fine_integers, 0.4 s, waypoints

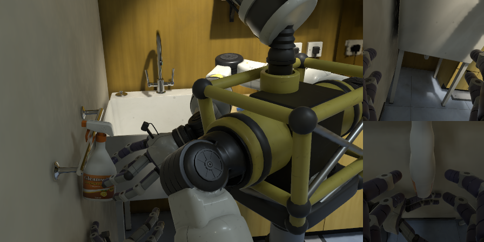R 416 359 866, 48 73 -49, 84 -55 0, 93, tips 29 -60 235, 29 59 234, -29 59 235, -29 -60 235. L 454 317 626, 75 -65 -7, -62 -74 25, 202, tips 29 117 235, 29 -117 234, -29 -117 234, -29 117 234. Camera -490 784 1474, 73 -56 -39, -62 -78 -3
41582,35897,86599,-20753,-11198,-12158,9323,2934,-5963,23453,2948,5920,23431,-2948,5917,23464,-2948,-5973,23475,45408,31674,62606,18742,-4445,15892,20170,2948,11686,23452,2948,-11688,23449,-2948,-11687,23449,-2948,11688,23449

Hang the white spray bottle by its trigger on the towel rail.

38392,27682,84356,-20803,-11193,-12162,9502,2934,-5990,23456,2948,5992,23434,-2948,5989,23467,-2948,-6082,23476,45406,31647,62629,18742,-4449,15898,20170,2948,11686,23452,2948,-11688,23449,-2948,-11687,23449,-2948,11688,23449
